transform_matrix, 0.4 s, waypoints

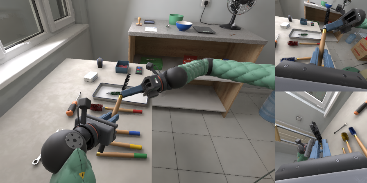R 798 -115 244, 84 52 -16, 23 -60 -77, 11. L 821 -36 199, -17 -91 -37, -98 18 0, 16. Camera 680 308 577, 14 -79 -59, -98 -20 4
right matrix: 0.497 0.228 0.837 0.798 -0.608 -0.597 0.523 -0.115 0.619 -0.769 -0.158 0.244; gripper: 0.011
left matrix: -0.066 -0.983 -0.170 0.821 -0.367 0.182 -0.912 -0.036 0.928 0.002 -0.373 0.199; gripper: 0.016

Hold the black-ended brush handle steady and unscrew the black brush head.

right matrix: 0.249 0.799 0.547 0.801 -0.373 -0.442 0.816 -0.120 0.894 -0.407 0.188 0.238; gripper: 0.000
left matrix: -0.069 -0.982 -0.175 0.821 -0.358 0.188 -0.915 -0.036 0.931 -0.001 -0.365 0.199; gripper: 0.000
